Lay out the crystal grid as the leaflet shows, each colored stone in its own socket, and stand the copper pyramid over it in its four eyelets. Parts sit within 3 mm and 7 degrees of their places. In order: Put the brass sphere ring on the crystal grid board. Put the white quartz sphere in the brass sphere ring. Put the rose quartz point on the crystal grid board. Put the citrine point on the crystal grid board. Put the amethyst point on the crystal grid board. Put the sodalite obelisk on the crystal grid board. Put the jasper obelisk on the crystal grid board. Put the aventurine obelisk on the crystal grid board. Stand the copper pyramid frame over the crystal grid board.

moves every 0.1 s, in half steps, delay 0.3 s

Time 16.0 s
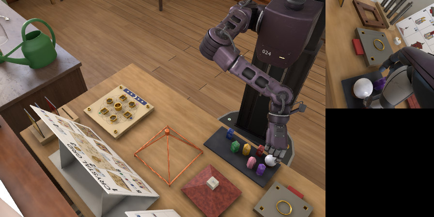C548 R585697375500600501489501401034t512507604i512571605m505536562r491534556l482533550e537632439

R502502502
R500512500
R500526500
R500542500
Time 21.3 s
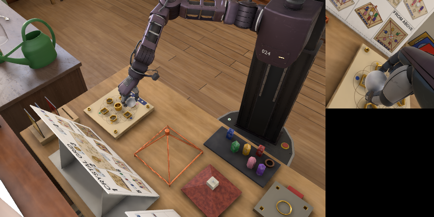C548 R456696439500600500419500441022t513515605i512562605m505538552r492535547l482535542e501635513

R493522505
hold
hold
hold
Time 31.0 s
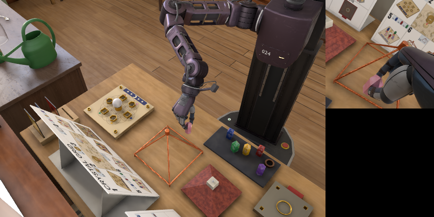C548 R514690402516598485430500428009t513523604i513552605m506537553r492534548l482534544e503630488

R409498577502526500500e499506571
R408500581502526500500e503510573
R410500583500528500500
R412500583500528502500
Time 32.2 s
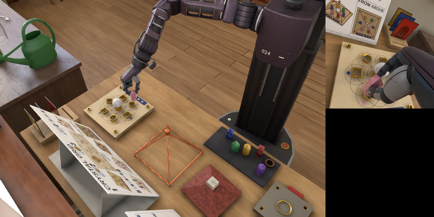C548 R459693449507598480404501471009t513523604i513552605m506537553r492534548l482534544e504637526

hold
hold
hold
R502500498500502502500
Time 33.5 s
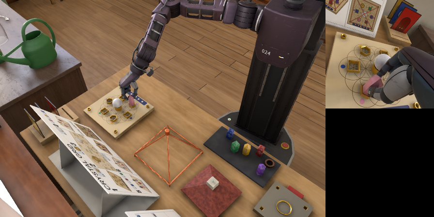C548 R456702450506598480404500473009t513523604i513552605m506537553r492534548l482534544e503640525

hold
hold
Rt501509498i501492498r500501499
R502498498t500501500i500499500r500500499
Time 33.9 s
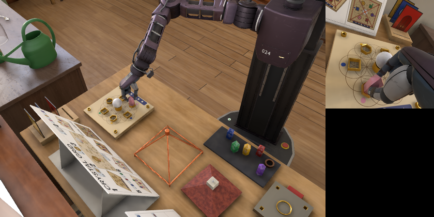C548 R456704450505598480404500473009t513523604i513553605m506537553r492535548l482534544e503640524

Rt500498500i500502500r500499500
Rt500496500i500504500r500499500
Rt500493500i500508500m500500501r500500501l500500501
Rt500493500i500508500m500499505r500500503l500500503
R502498500t500496500m500499506r500499503l500499502
Rt500499500m500499506r500500505l500501503
R502488500m500500504r500500504l500500503
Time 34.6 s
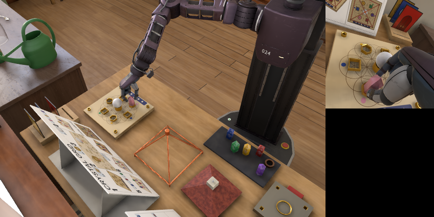C548 R456704450506598480404500473015t513519604i513557605m506537553r492534548l482534544e503640524

R504470499m500501503
R521454485r500500502l500499502
R550448465502498500500
R580456444502494502500e496480477
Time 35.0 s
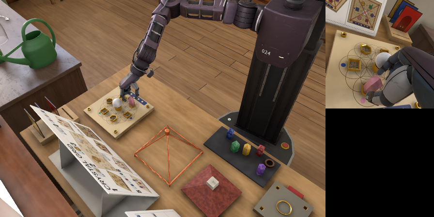C548 R456702450506598480404500473021t512515604i513563605m506536561r492534554l482534548e503640524

R594474432504490503500e493476465
R601490427506486503500l501500501e492476450
R603498425506482503500
R603500425506482503500
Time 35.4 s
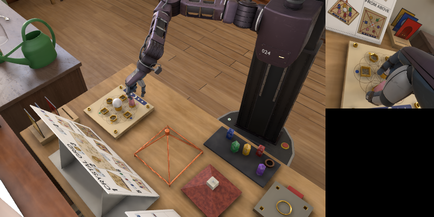C548 R466694442505598480404499471022t512515604i513563605m506537562r492534555l482533549e503637523

R605500426506482503500
R603498425506482503500e502480411
R603498427506482503500
R603498427506482503500
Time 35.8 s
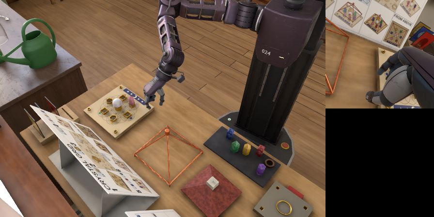C548 R483693430505599484408498462022t512515604i513563605m506537562r492534555l482533550e501634512

R606498430506482503500
R606500432506482503500e524486402
R610498434506482503500e534472400
R611500439506482503500e547466396
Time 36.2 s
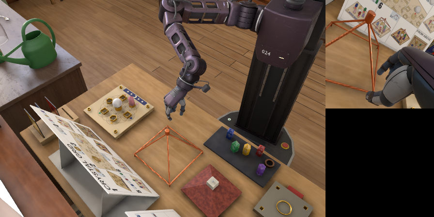C548 R505693414504599490414498450022t512515604i513563605m506537562r492534555l483533550e502630494

R614498443506482503500e552470403
R613498449506482503500e561464408
R616498456506482503500e569468412
R620498460506482503500e583462414
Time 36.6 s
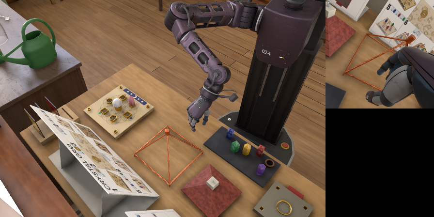C548 R526693401502600494420498440022t512515604i513563605m506537562r492534555l483533550e509626474

R621500463506484503500e584474420
R613504467504488503500e578490429
R599510473502492502500e564508441
R572516483e549512457
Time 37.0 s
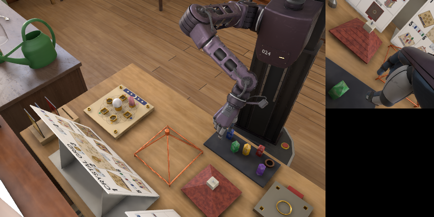C548 R549693392501600498428499431022t512515604i513563605m506537562r492534555l483533550e522619456

R538522492e526518474
R512522498e508516489
hold
hold
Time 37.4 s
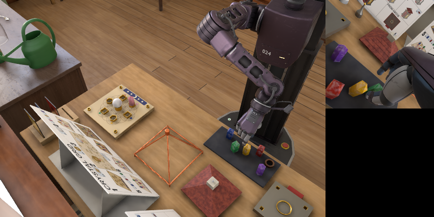C548 R566695387499600500431499427022t512515604i513563605m506537562r492534555l483533550e535619444

hold
R502508500502500500500
R502520500
R502532500
R502534500
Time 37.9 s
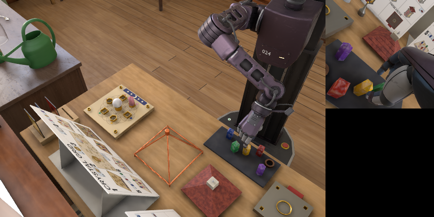C548 R566698387500600499431499427022t512515604i513563605m506537562r492534555l483533550e536621443

R502530500
R502522502
hold
hold
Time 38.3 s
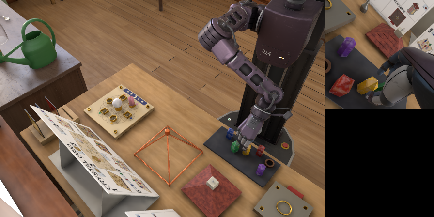C548 R566703387500600501431500427022t512515604i513563605m506537562r492534555l483533550e537625441

R502500500500498500500
hold
hold
Rt500505500i500496500
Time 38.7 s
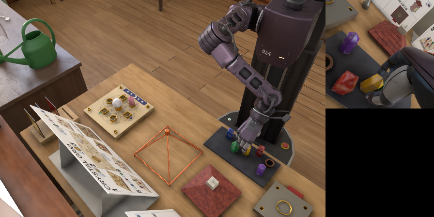C548 R566706387500600500431500427022t512515604i513563605m506537562r492534555l483533550e537627441

hold
Rt500505500i500496500
Rt500504500i500496500
Rt500504500i500496500
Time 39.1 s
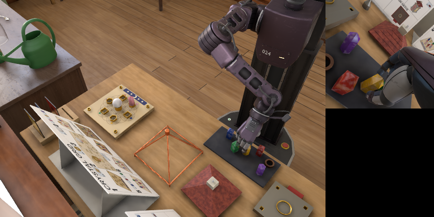C548 R566706387500600501432500427021t512516604i513562605m506537562r492534555l483533550e537627441

Rt500504500i500496500
Rt500504500i500495500
Rt500502500i500497500
Rt501505499i501495499l500500499
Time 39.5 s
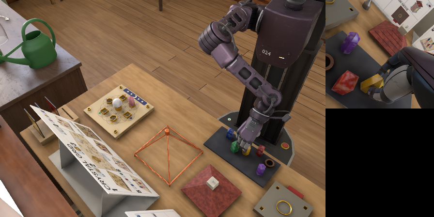C548 R566706387500600500432500427012t513522604i513557605m506537562r492534555l483533550e537627441

Rt501510497i502490497m500500498r500500498l500500498
Rt501515495i502486495m500500497
Rr500500497l501500498
R502488500t501515495i502485495m500500497l501500498
R502468500r500500498
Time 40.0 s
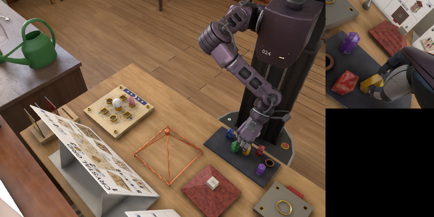C548 R566706387500600500432500427009t513524604i513554605m506537561r492534554l482533549e537627441

R496438501m500500497r500500498l500500498e496458515
R488410502500502500500r500500498l500500498e489436529
R463400504e475434545
R432414509500506500500m500500498r499500498l500500498e459448556
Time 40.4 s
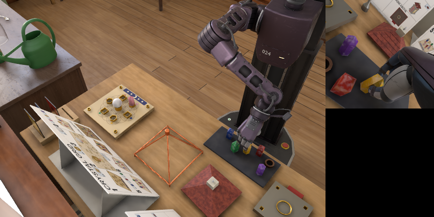C548 R566702387500600500432500427008t513525604i513554605m506537558r492534552l483533547e536626441

R403436513500508500500e447466565
R387456512500512500500e445482564
R382472516500514500500m500500498r500501499l500501499e446494562
R379480519500516500500e448500561
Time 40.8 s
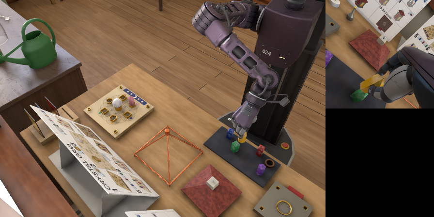C548 R557685388500600500430500428008t513525604i513554605m506537555r492533549l482533545e532614449

R381484526500516500500e452504561
R380488529500516502500e458506560
R384492532500516502500m500501499r500501499l500501499e462508559
R385496536500516502500e465512557
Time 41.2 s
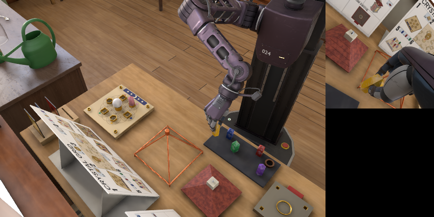C548 R533680392501600500424501435008t513525604i513554605m506537553r492534548l482534544e521612462

R384500540500516500500e465518557
R386504545500516500500e469518556
R387508547500514502500e471522552
R391510549500514502500e469536554
